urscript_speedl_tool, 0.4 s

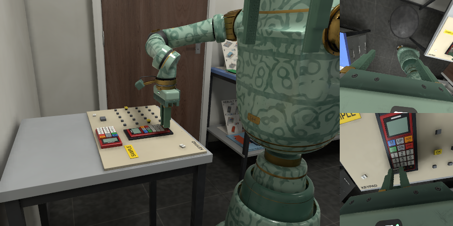R -9 325 838, 0 100 -1, -39 1 92, 16. L 152 22 394, 0 100 0, -38 0 93, 110. Base. Camera 372, 1 33 95, 100 -2 0

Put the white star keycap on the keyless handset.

speedl(in_tool([-0.004, 0.001, 0.002, -0.01, 0.00, 0.01]), a=5) # right
rq_move(224) # right
speedl(in_tool([0.000, 0.000, 0.000, 0.00, 0.00, 0.00]), a=5) # left
rq_move(0) # left
set_base([0.000, 0.000, 0.000])
